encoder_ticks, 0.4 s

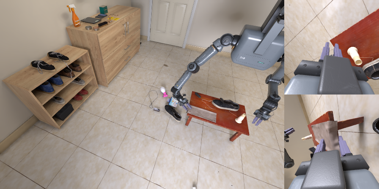R joints 23 34 -61 26 -60 48 54, 319 -300 247, 11 84 -54, 6 -54 -84, 46. L joints -30 9 1 123 -16 -74 -18, 318 261 402, 30 3 -95, -59 -78 -22, 18. Torso joints 82. Base. Camera 1384 -328 1405, -61 -32 -72, -49 87 3
2315,2435,1353,2340,1362,2596,2668,46,1703,2146,2055,3447,1865,1202,1848,18,82,0,0,2048

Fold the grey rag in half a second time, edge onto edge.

2272,2458,1495,2402,1289,2488,2625,46,1704,2144,2059,3447,1863,1202,1846,18,82,0,0,2048
